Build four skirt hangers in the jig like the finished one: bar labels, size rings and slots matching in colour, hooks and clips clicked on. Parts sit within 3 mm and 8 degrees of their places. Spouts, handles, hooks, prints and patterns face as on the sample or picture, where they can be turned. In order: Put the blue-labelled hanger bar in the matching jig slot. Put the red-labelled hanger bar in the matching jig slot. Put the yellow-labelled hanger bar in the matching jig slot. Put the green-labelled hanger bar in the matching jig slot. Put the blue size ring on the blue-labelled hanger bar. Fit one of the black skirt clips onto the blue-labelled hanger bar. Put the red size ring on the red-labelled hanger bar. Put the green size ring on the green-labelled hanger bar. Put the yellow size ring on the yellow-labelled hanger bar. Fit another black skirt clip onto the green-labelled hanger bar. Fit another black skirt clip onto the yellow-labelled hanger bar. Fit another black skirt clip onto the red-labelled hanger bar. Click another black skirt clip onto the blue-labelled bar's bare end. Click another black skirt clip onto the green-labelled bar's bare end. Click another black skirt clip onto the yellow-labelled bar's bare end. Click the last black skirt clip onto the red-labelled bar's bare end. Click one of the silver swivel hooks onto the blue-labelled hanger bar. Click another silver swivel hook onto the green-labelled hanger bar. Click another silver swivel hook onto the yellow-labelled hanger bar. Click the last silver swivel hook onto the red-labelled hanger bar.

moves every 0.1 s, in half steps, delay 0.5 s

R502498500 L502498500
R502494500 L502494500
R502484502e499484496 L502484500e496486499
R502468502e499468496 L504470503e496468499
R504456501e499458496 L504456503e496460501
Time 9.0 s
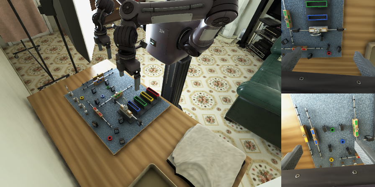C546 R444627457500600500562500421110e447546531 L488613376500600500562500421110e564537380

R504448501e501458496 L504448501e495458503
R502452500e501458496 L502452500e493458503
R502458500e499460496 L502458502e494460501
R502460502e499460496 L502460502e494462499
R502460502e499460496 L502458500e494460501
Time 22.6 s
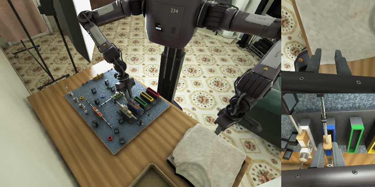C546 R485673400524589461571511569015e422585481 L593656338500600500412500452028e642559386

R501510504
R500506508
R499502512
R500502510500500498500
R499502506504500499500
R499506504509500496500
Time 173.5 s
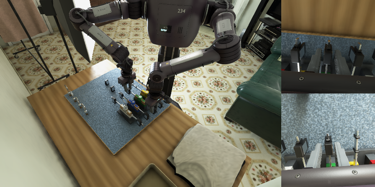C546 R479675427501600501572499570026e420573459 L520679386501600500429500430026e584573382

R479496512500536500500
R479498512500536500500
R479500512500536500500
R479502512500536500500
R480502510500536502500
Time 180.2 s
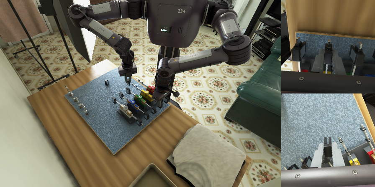C546 R481668438497600507592500538014e421572456 L531679397500600500429501429014e593574380

R516504501500482500500e516498473
R512506502500490500500e509506486
R506502501502496500500
hold
hold
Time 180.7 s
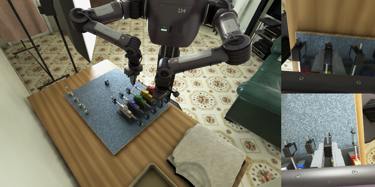C546 R489667437493600507576501565014e428570440 L531679397500600500429501429014e593574380

hold
R500502502
R500508502
R502508502
R502504500498498500500
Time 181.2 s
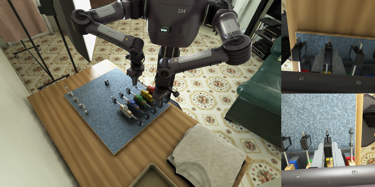C546 R491668437493599508571500570014e430570438 L531679397500600500429501430014e593574380

R504502499
R507502497
R504502499496500497500
R502502502493500494500
R499506504491500492500
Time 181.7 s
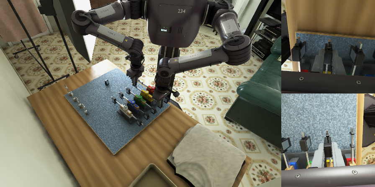C546 R490670437493599507571500571014e429571439 L531679397500600500429501429014e593574380

R499506504493500492500
R499504504495500495500
R502500502
hold
hold
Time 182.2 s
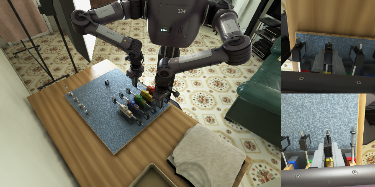C546 R491671437497600503570501571014e427572443 L531679397500600500429501429014e593574380

R502508500
R502520502498500498500
R502524502
R501524504
R502522502 L502502502
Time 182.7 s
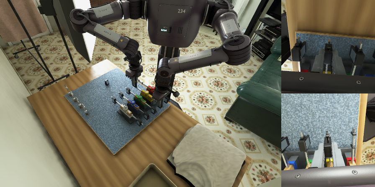C546 R490672437499600501570500571014e425572447 L531679397500600500429501429014e593574380

R502520500 L502506500
R502518500 L504512501
R502520500 L504522503
R502524500 L504526503
R502528500 L504530503
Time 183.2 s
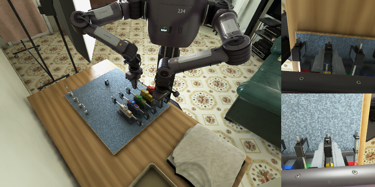C546 R490678437500600500571500571014e425576448 L531679397500600500429500429014e593574380

hold
hold
R500518500 L504518503
R500508500 L504508503
R500498500 L504500503
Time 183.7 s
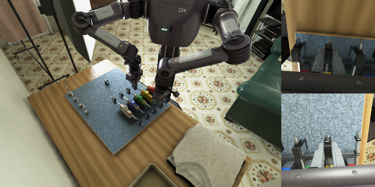C546 R490679438499600499570501571014e425576448 L531679397500600500429500430014e593574380

R500492500e503488495 L504492503
R502490500498502502500e501490494 L504490503
hold
hold
hold
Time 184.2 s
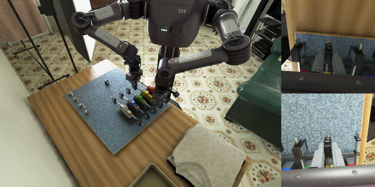C546 R490679437500600500570500571014e425576448 L531679397500600501429501430014e593574380

L502500502500500500500
hold
R502500500 L502502502
R502506500 L502506502
R502506500500502500512 L504506503500500500512
R502502500
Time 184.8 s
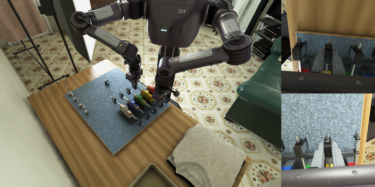C546 R490678437500600500570500571014e425575448 L531678397500600500429500429014e594573380

R502500500
L502500502
hold
hold
R502494502 L502492500
R502484502 L502482500
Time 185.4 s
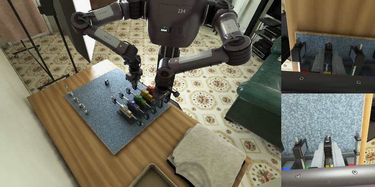C546 R490679437500600500570500571024e425576448 L531679397500600500429500429017e594574380

R498466502500502500503 L509464498
R493444503500506500500 L520444494500500500503
R481440504500516500500 L540438486
R465450509500526502500 L567442475
R455466509500534502500 L585452467e591458507
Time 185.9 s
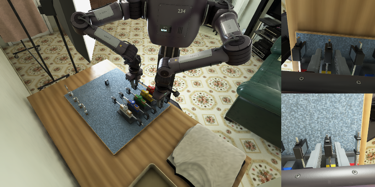C546 R490678437500600500571500571026e425576448 L531678397500600500429500429026e594574380

R453480509500536500500 L594464462500500500503e597460514
R451490508500536500500 L598474461
R451496510500534500500 L598480461
R451500510500534500500 L598484459
R451504508500536500500 L600486460
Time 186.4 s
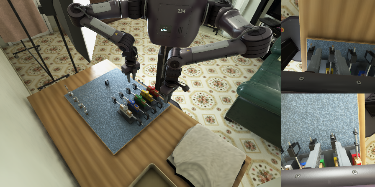C546 R482664438500600499583501556029e419568463 L545662391500600500429500429029e611563380

R451506508502536502500 L600488460
R451508508502534502500 L598492459e571496550
R451512508500534500500 L598494459e561496550
R451514508500536500500 L598494459e557500551
R451514510500536500500 L598496459
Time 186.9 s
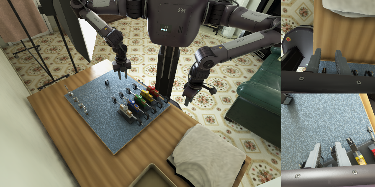C546 R470663440500600499596500528029e417567482 L569657381500600500429500429029e633558387

R451516510500536500500 L598498459
R451520508500534502500 L598498461
R451522508500534502500 L598500459
R455524509500534500500 L592500462
R460524508500530500500 L582500468e511496517
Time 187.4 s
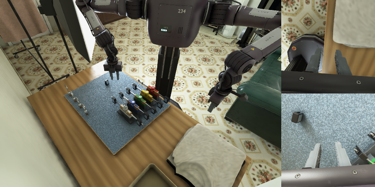C546 R454667442500600500599500490029e419569500 L599655368499600500429500429029e657558405

R470522506498520500500 L562500476e505496507
R481520504498512500500 L540500484
R489514504500508502500 L520500494
L507500497
R500500502500500500500
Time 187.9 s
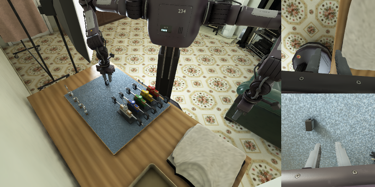C546 R442673444500600501591500459029e421569506 L625655357499600501429500429029e664560414

R502498502
hold
hold
hold
R500500500 L497498504
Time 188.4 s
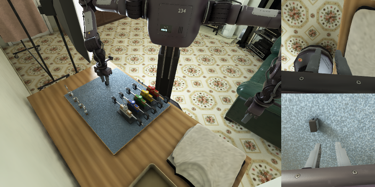C546 R439676445500600500588500453029e421568506 L631655355500600500429500429029e665560415

hold
R500500502
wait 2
B499500500
B491497500
B479492500
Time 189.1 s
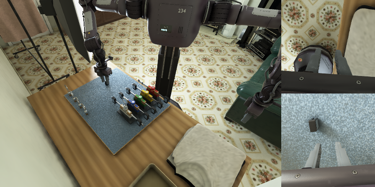C546 R439676445500600500588500453029e421568506 L630655355500600500429500429029e665560415

B470488500
B471488500
B482493500
hold
hold
hold
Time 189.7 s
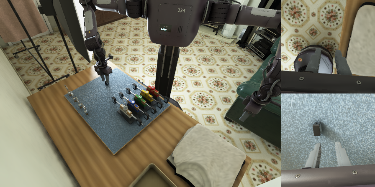C546 R438676452500600501588501453029e420568515 L630656362500600501429500429029e664560424

hold
hold
hold
hold
hold
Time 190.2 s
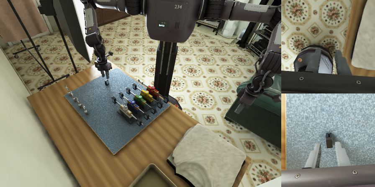C546 R437677457500600500588500453029e419568519 L628656367500600500429500429029e663560428

hold
R500502500
R500512502
R500524500500498500500
R500536498
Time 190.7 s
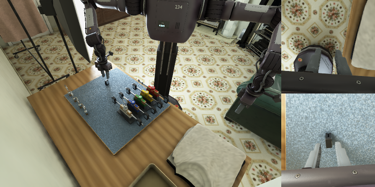C546 R437676458500600500588500453029e419568519 L629655368500600500429500429029e663560428

R498542498
R500536500
R500522500
R502510502
hold
